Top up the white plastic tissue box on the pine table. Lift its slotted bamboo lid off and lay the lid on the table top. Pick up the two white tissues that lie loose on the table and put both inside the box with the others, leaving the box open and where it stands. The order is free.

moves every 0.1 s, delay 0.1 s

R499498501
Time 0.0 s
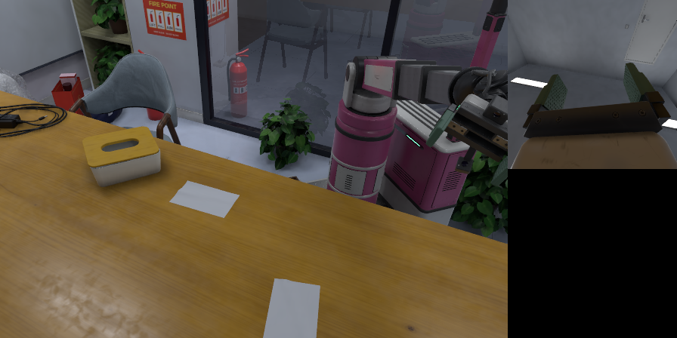C536 R575577368439512422577529444094e605580430

R494501505498501497500
R485504510496503491500
R474508517494505486500
R467510522492507482500
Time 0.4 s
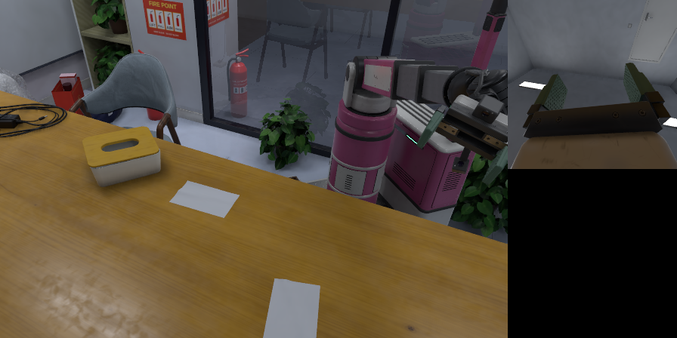C536 R571579370438514423578520441094e603580431

R461513526490510478500
R457515528488511475500
R455516530487512475500
R455515531486513475500
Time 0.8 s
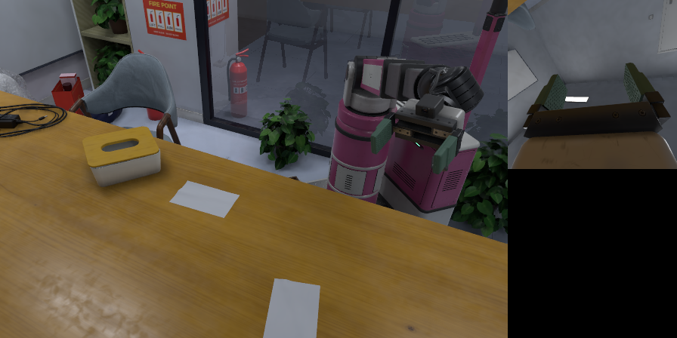C536 R554585381434523429570485430094e591582438

R455515531486514475500
R455515530487515476497
R455516530487515476500
R455516530486516477500
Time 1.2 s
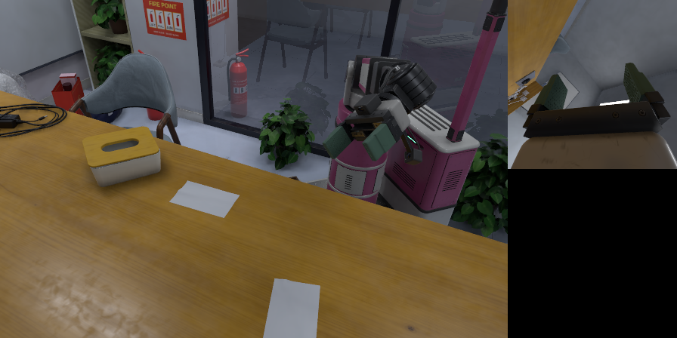C536 R536592394430534437543450425092e577584447

R455516531485517477500
R455515531485518478500
R455515531486518478500
R455516530486518478500
